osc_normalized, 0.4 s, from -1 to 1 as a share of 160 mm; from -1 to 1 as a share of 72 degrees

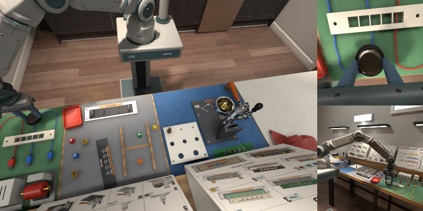R 434 -541 56, 8 0 -100, 2 -100 0, 49. Base. Camera 826 -71 707, -48 14 -87, 18 98 6

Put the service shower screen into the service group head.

[0.013, 0.151, 0.325, 0.000, 0.000, 0.000, 0.12, 0.000, 0.000, 0.000]
